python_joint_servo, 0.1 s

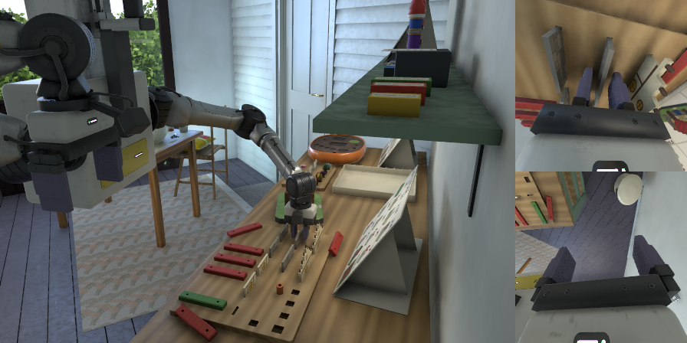R joints 16 119 3 125 124 -89 31, 312 -413 501, 0 0 -100, 0 -100 0, 94. L joints 65 57 -98 97 71 -64 129, 468 351 46, -1 0 -100, 100 -9 -1, 28. Torso joints 556. Base. Camera 664 -821 690, -26 91 -34, 96 27 -2
right.servo_j([0.274, 2.082, 0.050, 2.179, 2.171, -1.558, 0.546])
right.gripper.move(0.094)
left.servo_j([1.129, 0.999, -1.703, 1.690, 1.247, -1.115, 2.260])
left.gripper.move(0.028)
torso.move(0.556)
base.move(0.000, 0.000, 0.000)

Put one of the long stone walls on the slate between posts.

left.servo_j([1.128, 0.999, -1.703, 1.690, 1.247, -1.114, 2.259])
left.gripper.move(0.000)
